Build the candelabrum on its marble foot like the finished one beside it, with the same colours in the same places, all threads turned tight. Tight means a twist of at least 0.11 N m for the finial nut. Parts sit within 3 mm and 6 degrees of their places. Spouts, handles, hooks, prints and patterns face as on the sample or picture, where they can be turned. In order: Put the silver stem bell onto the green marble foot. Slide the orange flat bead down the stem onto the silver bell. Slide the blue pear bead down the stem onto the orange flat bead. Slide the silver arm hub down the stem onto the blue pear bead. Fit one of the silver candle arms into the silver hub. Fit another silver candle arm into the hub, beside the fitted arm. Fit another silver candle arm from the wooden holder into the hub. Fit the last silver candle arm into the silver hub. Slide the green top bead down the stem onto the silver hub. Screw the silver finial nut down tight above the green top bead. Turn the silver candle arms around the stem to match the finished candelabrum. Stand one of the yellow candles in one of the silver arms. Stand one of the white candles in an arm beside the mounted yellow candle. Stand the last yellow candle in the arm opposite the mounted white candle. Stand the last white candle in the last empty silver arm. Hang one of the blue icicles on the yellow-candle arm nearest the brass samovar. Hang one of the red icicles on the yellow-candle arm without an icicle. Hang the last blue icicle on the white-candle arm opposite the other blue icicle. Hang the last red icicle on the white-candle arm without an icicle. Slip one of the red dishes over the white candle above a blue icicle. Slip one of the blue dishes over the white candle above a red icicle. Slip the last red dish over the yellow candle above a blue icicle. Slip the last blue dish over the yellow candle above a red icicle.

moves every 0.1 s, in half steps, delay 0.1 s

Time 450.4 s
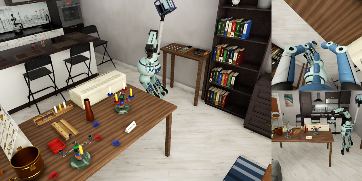C531 R528730729500600500413500550030t500477646i520511646m480511646e543658814

B467497519
B471497517
B475498515
B478498513
B482499510
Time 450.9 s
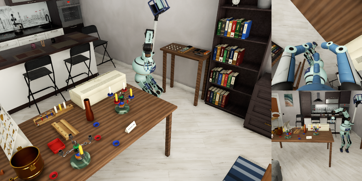C531 R523730738500600500410500543030t500477646i520511646m480511646e533658823

B487499508
B491499505
B495499503
hold
hold
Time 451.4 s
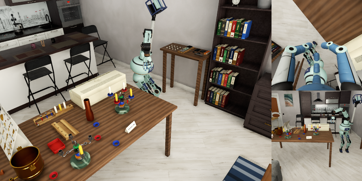C531 R521730740500600500409500541030t500477646i520511646m480511646e529658826

hold
hold
hold
B499500501
B495500505
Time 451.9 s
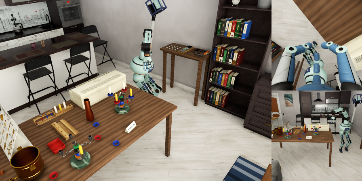C531 R522730740500600500409500541030t500477646i520511646m480511646e529658826

B489500511
B482500517
B476500523
B470500528
B465500534
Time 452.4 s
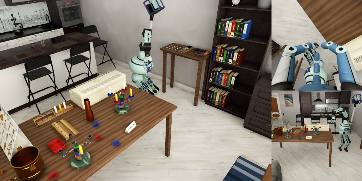C531 R523730744500600500407500536030t500477646i520511646m480511646e526659830

B459500539
B454500545
B449499549
B445498553
B441498557
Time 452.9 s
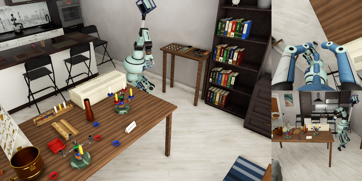C531 R526730756500600500402500522030t500477646i520511646m480511646e516659842

B438498561
B434498564
B431498567
B430498568
B428497570
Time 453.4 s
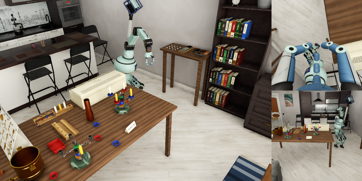C531 R527730775500600500400500499030t500477646i520511646m480511646e497659856

B427497570
B427497571
B427497571
B427497571
B428497570
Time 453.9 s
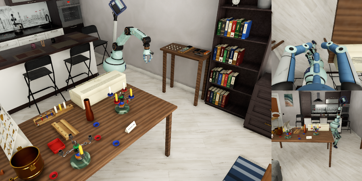C531 R523730796500600500404500472030t500477646i520511646m480511646e472658866

B430497568
B433497565
B435498563
B438498561
B441499558
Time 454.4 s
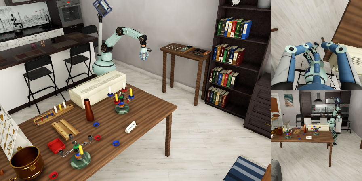C531 R514730814500600500414500449030t500477646i520511646m480511646e447658869

B445499553
B449499549
B454499544
B459500539
B464500535
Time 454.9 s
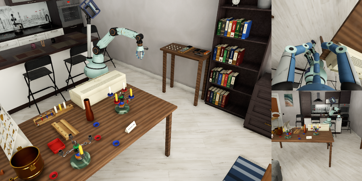C531 R503730826500600500426500433030t500477646i520511646m480511646e428658867

B471500529
B477500523
B482500517
B488500512
B494500506
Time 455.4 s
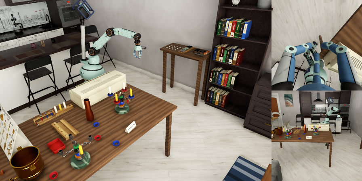C531 R497730832500600500433500426030t500477646i520511646m480511646e418658865

B495499498
B489497487
B478495476
B467493465
B458491456
